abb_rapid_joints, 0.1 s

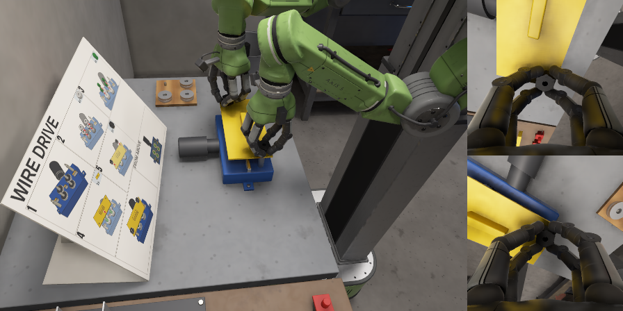R joints -30 -36 90 49 134 128 -138, 395 -17 111, 0 0 -100, 53 -85 0, 5, tips 19 -9 145, 18 13 146, -18 8 145, -18 -12 146. L joints -10 -38 51 104 107 163 130, 335 154 110, 0 0 -100, -97 -23 0, 6, tips 20 13 146, 18 -10 146, -18 -11 146, -18 7 145. Torso joints 812. Base. Camera 498 650 635, -13 -66 -74, -99 13 6
T_ROB_R: MoveAbsJ [-29.9,-36.5,90.0,48.8,133.9,128.5,-137.9], vmax, fine, tool0;
T_ROB_R: g_MoveTo 5.3;
T_ROB_R: Set_thumb [19.2,-8.6,145.0];
T_ROB_R: Set_index [18.4,12.7,145.9];
T_ROB_R: Set_middle [-18.4,8.2,144.9];
T_ROB_R: Set_ring [-18.4,-11.7,145.8];
T_ROB_L: MoveAbsJ [-10.1,-38.0,51.4,104.5,106.8,162.7,130.5], vmax, fine, tool0;
T_ROB_L: g_MoveTo 6.3;
T_ROB_L: Set_thumb [19.5,12.5,145.6];
T_ROB_L: Set_index [18.4,-9.8,146.1];
T_ROB_L: Set_middle [-18.4,-11.5,146.0];
T_ROB_L: Set_ring [-18.4,6.9,145.0];
Set_torso [812.3];
Set_base [0.0,0.0,0.0];

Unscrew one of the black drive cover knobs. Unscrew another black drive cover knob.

T_ROB_R: MoveAbsJ [-29.8,-34.7,85.5,52.9,132.5,130.8,-116.0], vmax, fine, tool0;
T_ROB_R: g_MoveTo 23.6;
T_ROB_R: Set_thumb [18.2,-19.8,146.3];
T_ROB_R: Set_index [18.4,20.4,146.0];
T_ROB_R: Set_middle [-18.4,22.2,145.9];
T_ROB_R: Set_ring [-18.4,-19.7,145.8];
T_ROB_L: MoveAbsJ [-10.1,-41.0,55.5,101.5,112.8,156.2,113.0], vmax, fine, tool0;
T_ROB_L: g_MoveTo 24.9;
T_ROB_L: Set_thumb [18.5,18.5,146.6];
T_ROB_L: Set_index [18.4,-22.8,146.1];
T_ROB_L: Set_middle [-18.4,-20.1,146.1];
T_ROB_L: Set_ring [-18.4,23.9,146.0];
Set_torso [815.4];
Set_base [0.2,0.1,0.0];
